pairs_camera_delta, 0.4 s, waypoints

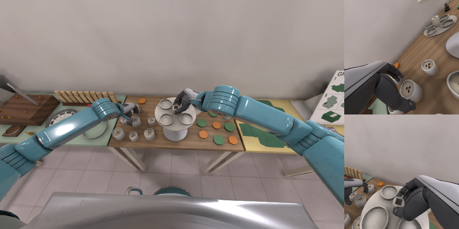R 21 -30 494, -55 48 68, 5 -80 60, 24, tips 14 27 124, 23 66 126, 3 65 125. L -216 19 641, 0 60 80, -16 79 -59, 67, tips 15 -6 125, 21 -88 125, 4 -88 125. Base. Head 2 53. Camera 1372, 0 -60 -80

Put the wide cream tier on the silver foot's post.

R: position x=+1 y=-1 z=+3 rotation rx=-1.3 ry=+6.0 rz=+2.8 grip=-15 thumb thumb_x=+6 thumb_y=+27 thumb_z=-10 index index_x=-3 index_y=-19 index_z=-7 middle middle_x=+1 middle_y=-8 middle_z=-3 | L: position x=-1 y=+14 z=+19 rotation rx=+0.1 ry=+0.0 rz=+0.0 grip=+1 thumb thumb_x=+0 thumb_y=+0 thumb_z=+0 index index_x=+0 index_y=+0 index_z=+0 middle middle_x=+0 middle_y=+0 middle_z=+0
